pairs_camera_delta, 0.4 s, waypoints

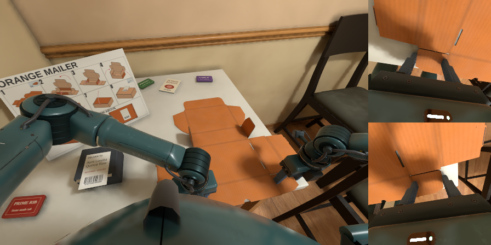R 347 187 530, -4 69 72, 98 -11 16, 62. L 30 231 488, 4 67 74, 98 -17 11, 63. Base. Head -6 47. Camera 528, 0 -68 -73

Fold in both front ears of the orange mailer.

R: position x=-13 y=-18 z=-24 rotation rx=-0.5 ry=-1.2 rz=+0.9 grip=-2 | L: position x=+14 y=-24 z=-21 rotation rx=+0.4 ry=+1.4 rz=-1.4 grip=-3 | base forward=+0 left=+0 turn_left=+0.0 | head pan=+0.1 tilt=+0.0
